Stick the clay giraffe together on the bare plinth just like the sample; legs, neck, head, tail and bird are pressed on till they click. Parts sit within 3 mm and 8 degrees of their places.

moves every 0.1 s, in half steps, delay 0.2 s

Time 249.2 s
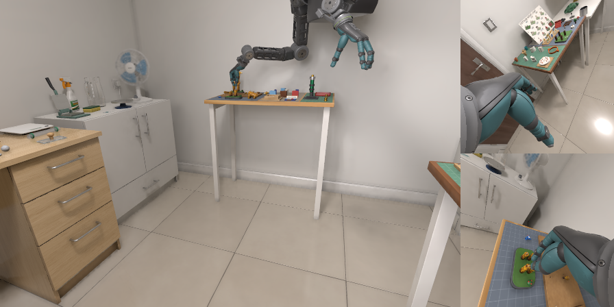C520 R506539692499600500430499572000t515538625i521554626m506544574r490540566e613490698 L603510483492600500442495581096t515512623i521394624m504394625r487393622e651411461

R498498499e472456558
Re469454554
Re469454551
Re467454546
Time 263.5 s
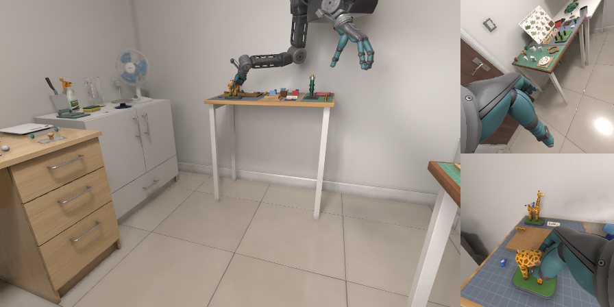C520 R504543697449583522538499593011t516528624i515563625m506545562r490544555e607496686 L603510483492600500442495581096t515512623i521394624m504394625r487393622e651411461

hold
R500500500502500501500
hold
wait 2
R500498500501500503500
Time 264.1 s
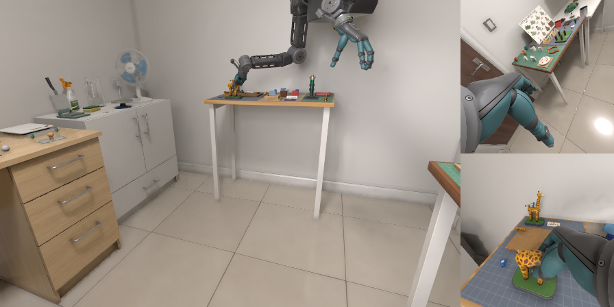C520 R504544697448583522538499593011t516528624i515563625m506545562r490544555e607496686 L603510483492600500442495581096t515512623i521394624m504394625r487393622e651411461

hold
R500500500502500501500
hold
hold
hold
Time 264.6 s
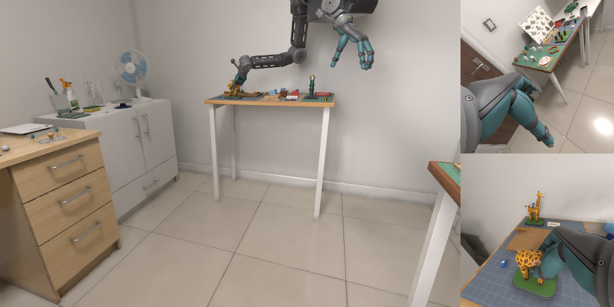C520 R504543697447582523538498593011t516528624i515563625m506545562r490544555e607496686 L603510483492600500442495581096t515512623i521394624m504394625r487393622e651411461

R500498500502500501500
Re497498505
hold
R500500500
hold
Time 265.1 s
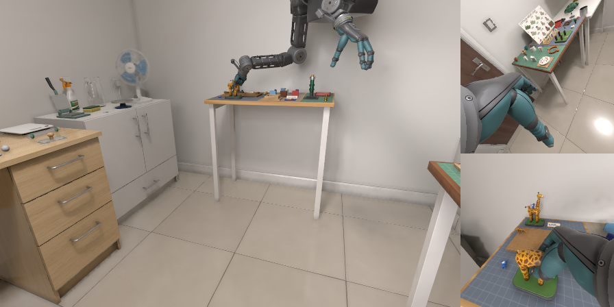C520 R504543697447581524538498593011t516528624i515563625m506545562r490544555e607496686 L603510483492600500442495581096t515512623i521394624m504394625r487393622e651411461

R501500498502500501500
hold
hold
hold
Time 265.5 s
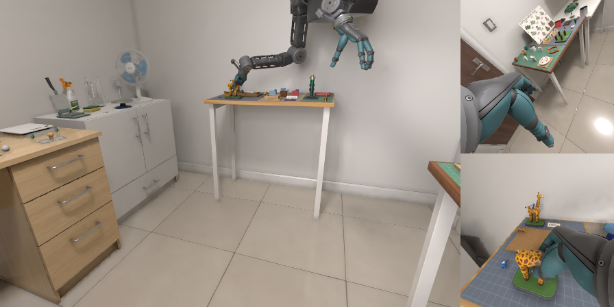C520 R504543697447581524538497593011t516528624i515563625m506545562r490544555e607496686 L603510483492600500442495581096t515512623i521394624m504394625r487393622e651411461

R499498502502500501500
hold
R500500500
hold
R500500500502502501500
hold
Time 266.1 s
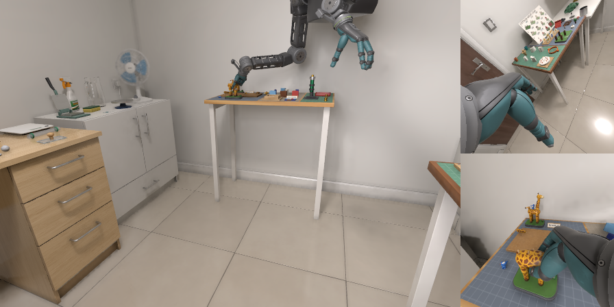C520 R504544697446581525538496593011t516528624i515563625m506545562r490544555e607496686 L603510483492600500442495581096t515512623i521394624m504394625r487393622e651411461

hold
hold
R500498500502500501500
hold
R500500500
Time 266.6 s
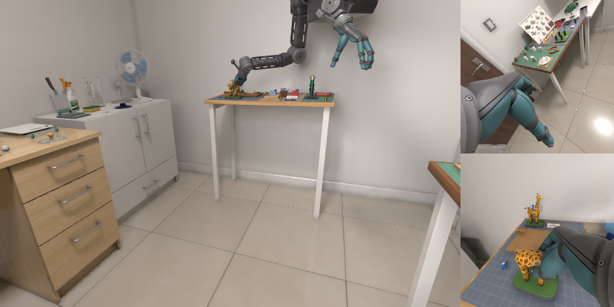C520 R504544697446580526539496592011t516528624i515563625m506545562r490544555e607496686 L603510483492600500442495581096t515512623i521394624m504394625r487393622e651411461

hold
hold
R500500500501500503500
hold
hold
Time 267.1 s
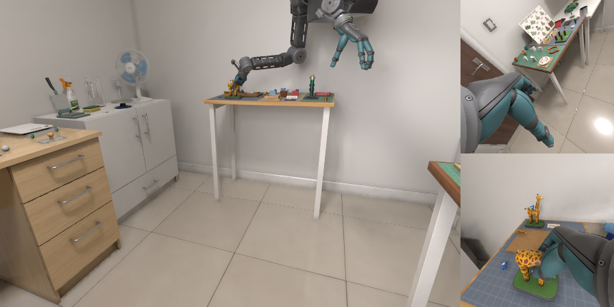C520 R504543697446580527539495592011t516528624i515563625m506545562r490544555e607496686 L603510483492600500442495581096t515512623i521394624m504394625r487393622e651411461

hold
R500498500502500501500
hold
hold
hold
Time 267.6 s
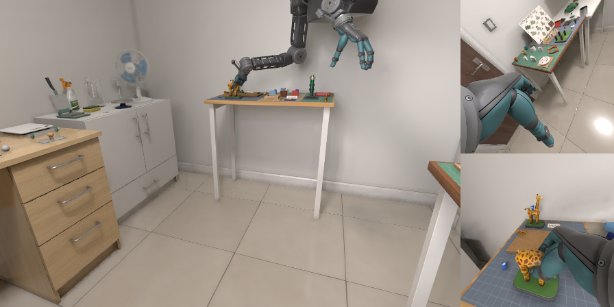C520 R504543697445579527539495592011t516528624i515563625m506545562r490544555e607496686 L603510483492600500442495581096t515512623i521394624m504394625r487393622e651411461

R500500500502500501500
hold
hold
hold
R499498497502500501500
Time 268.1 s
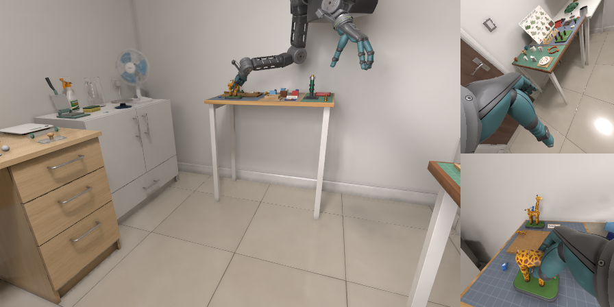C520 R504544697444578528539494592011t516528624i515563625m506545562r490544555e607496686 L603510483492600500442495581096t515512623i521394624m504394625r487393622e651411461

hold
R500500500
hold
hold
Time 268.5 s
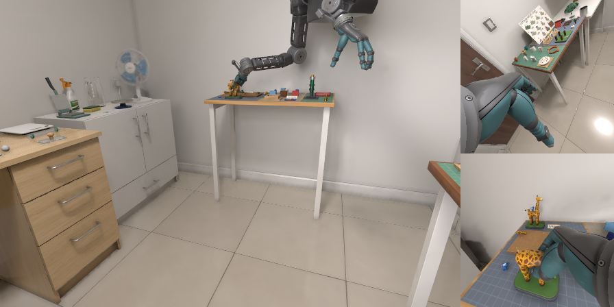C520 R504543696444578529539494592011t516528624i515563625m506545562r490544555e607496686 L603510483492600500442495581096t515512623i521394624m504394625r487393622e651411461

Rt499508498
hold
hold
hold
hold
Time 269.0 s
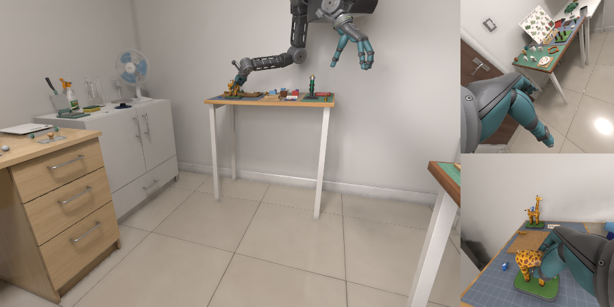C520 R504544697444578529539494592011t515528624i515563625m506545562r490544555e607496686 L603510483492600500442495581096t515512623i521394624m504394625r487393622e651411461

R500498500502502501500
hold
hold
R500500500
R500500500502500501500
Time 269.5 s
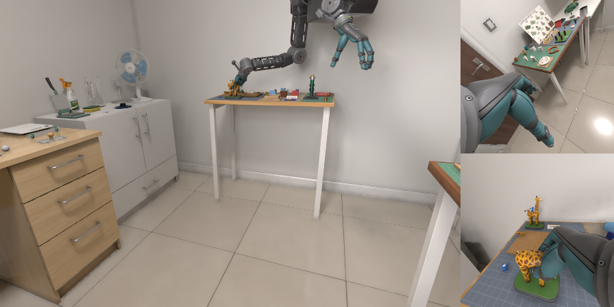C520 R504543697444577530540493592011t515528624i515563625m506545562r490544555e607497685 L603510483492600500442495581096t515512623i521394624m504394625r487393622e651411461

hold
hold
hold
R500500500502500501500
hold
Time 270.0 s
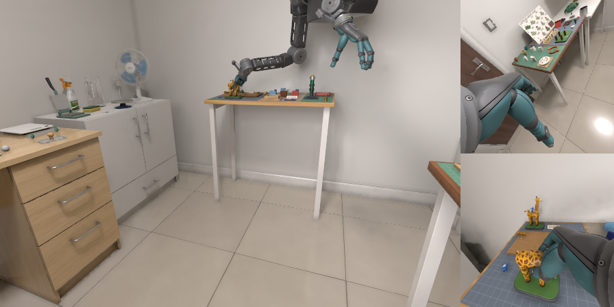C520 R504543697444577530540493592011t515528624i515563625m506545562r490544555e607497685 L603510483492600500442495581096t515512623i521394624m504394625r487393622e651411461

hold
hold
R500498500502500501500
hold
R500500500
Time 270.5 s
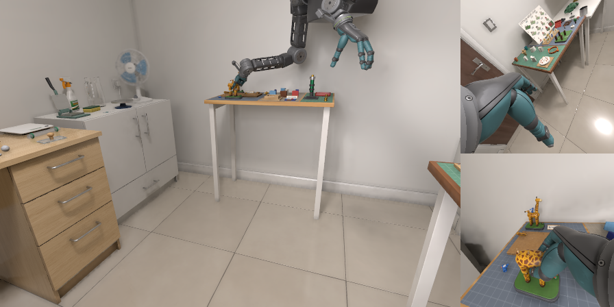C520 R504543697443576531540492591011t515528624i515563625m506545562r490544555e607497685 L603510483492600500442495581096t515512623i521394624m504394625r487393622e651411461

hold
hold
R500500500502500501500
Rt501508498
hold
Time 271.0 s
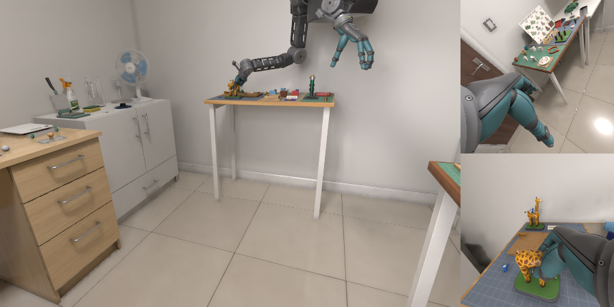C520 R504544697443576532540492591011t515528624i515563625m506545562r490544555e607497685 L603510483492600500442495581096t515512623i521394624m504394625r487393622e651411461

hold
hold
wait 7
R501498498499502502500
hold
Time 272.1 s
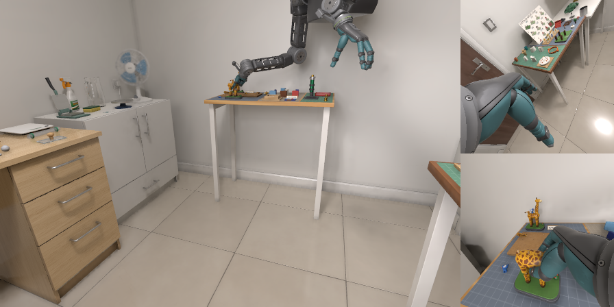C520 R504544697443575532540491591011t515528624i515563625m506545562r490544555e607497685 L603510483492600500442495581096t515512623i521394624m504394625r487393622e651411461

R500500500
hold
hold
hold
hold
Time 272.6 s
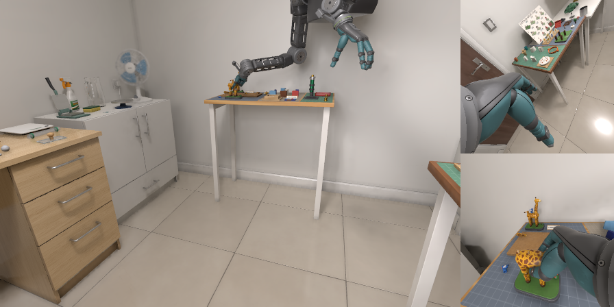C520 R504544697443575532541492591011t515528624i515563625m506545562r490544555e607497685 L603510483492600500442495581096t515512623i521394624m504394625r487393622e651411461

R500500500500502500500
hold
hold
R501498498
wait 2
R500500500499502502500
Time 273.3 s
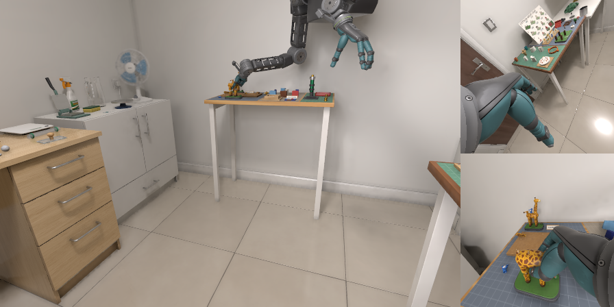C520 R504544696443575533541492591011t515528624i515563625m506545562r490544555e607497684 L603510483492600500442495581096t515512623i521394624m504394625r487393622e651411461

hold
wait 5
R500500500
R500500500498502499500
hold
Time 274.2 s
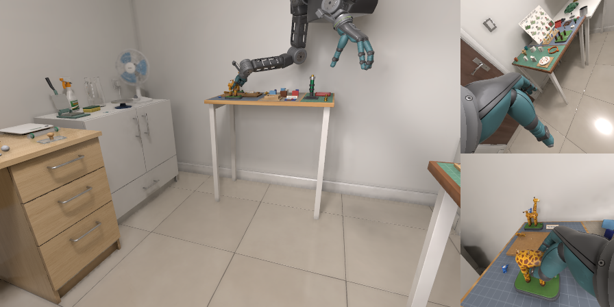C520 R504544696443575533542493590011t515528624i515563625m506545562r490544555e607497684 L603510483492600500442495581096t515512623i521394624m504394625r487393622e651411461

hold
hold
R501500498
R501500498499500502500
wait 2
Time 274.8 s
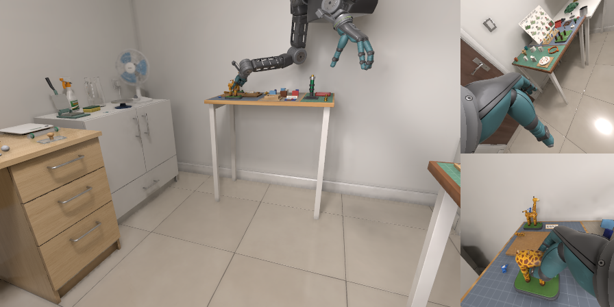C520 R504544696443576533543493590011t515528624i515563625m506545562r490544555e606497683 L603510483492600500442495581096t515512623i521394624m504394625r487393622e651411461

R498498499500502500500
hold
R500500500
hold
